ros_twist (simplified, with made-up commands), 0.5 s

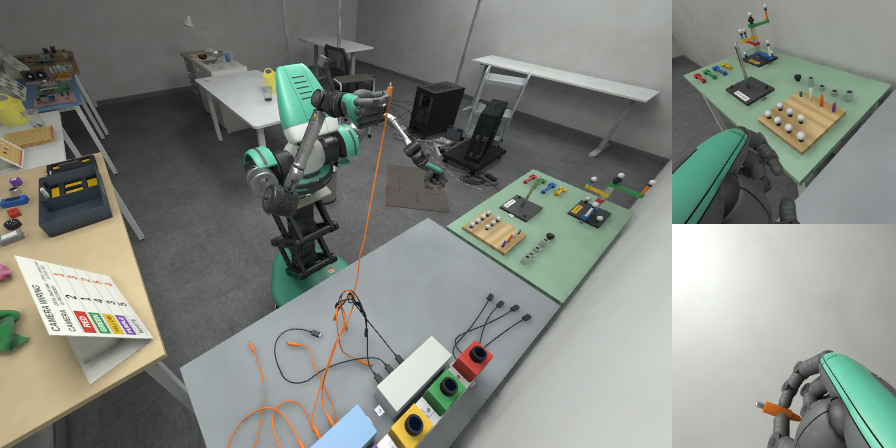R 560 -52 1530, 73 64 24, 66 -75 0, 0, tips 18 35 107, 21 54 108, 7 45 62, -10 43 56, -22 42 51. L 440 470 990, 44 -20 -88, -42 -91 0, 14, tips 17 -27 107, 17 -68 108, 6 -43 74, -10 -40 66, -21 -39 59. Base. Camera 1018 -560 1748, -58 45 -68, 60 80 2

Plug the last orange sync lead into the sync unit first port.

right_twist: {linear: {x: -0.007, y: 0.003, z: 0.014}, angular: {x: 0.00, y: 0.00, z: 0.03}}
right_gripper: {position: 0.000}
right_thumb: {thumb_x: 0.000, thumb_y: 0.000, thumb_z: 0.000}
right_index: {index_x: 0.000, index_y: 0.000, index_z: 0.000}
right_middle: {middle_x: 0.000, middle_y: 0.000, middle_z: 0.000}
right_ring: {ring_x: 0.000, ring_y: 0.000, ring_z: 0.000}
right_little: {little_x: 0.000, little_y: 0.000, little_z: 0.000}
left_twist: {linear: {x: 0.000, y: 0.000, z: 0.000}, angular: {x: 0.00, y: 0.00, z: 0.00}}
left_gripper: {position: 0.013}
left_thumb: {thumb_x: 0.000, thumb_y: 0.000, thumb_z: 0.000}
left_index: {index_x: 0.000, index_y: 0.000, index_z: 0.000}
left_middle: {middle_x: 0.000, middle_y: 0.000, middle_z: 0.000}
left_ring: {ring_x: 0.000, ring_y: 0.000, ring_z: 0.000}
left_little: {little_x: 0.000, little_y: 0.000, little_z: 0.000}
cmd_vel: {linear: {x: 0.000, y: 0.000}, angular: {z: 0.000}}
